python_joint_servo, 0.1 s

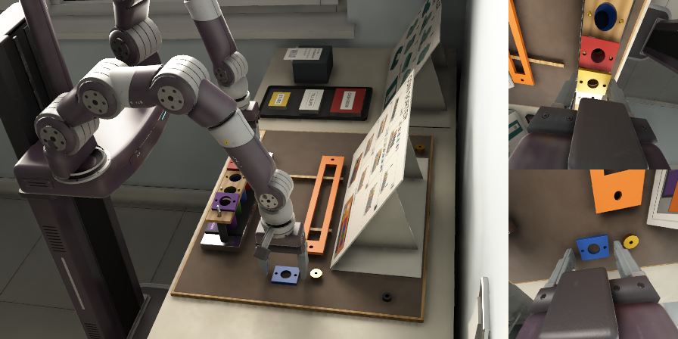R joints 6 53 17 82 0 28 -96, 503 -234 36, 0 0 -100, 100 1 0, 74. L joints -22 13 38 110 -1 19 -67, 342 79 129, 0 1 -100, -100 0 0, 56. Torso joints 745. Base. Camera 804 -1191 1071, -26 75 -60, 96 24 -12
right.servo_j([0.099, 0.926, 0.305, 1.428, -0.006, 0.484, -1.670])
right.gripper.move(0.074)
left.servo_j([-0.376, 0.221, 0.660, 1.926, -0.016, 0.333, -1.177])
left.gripper.move(0.056)
torso.move(0.745)
base.move(0.000, 0.000, 0.000)

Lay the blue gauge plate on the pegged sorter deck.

right.servo_j([0.098, 0.950, 0.310, 1.413, -0.006, 0.467, -1.669])
left.servo_j([-0.375, 0.237, 0.670, 1.918, -0.017, 0.313, -1.176])
left.gripper.move(0.046)
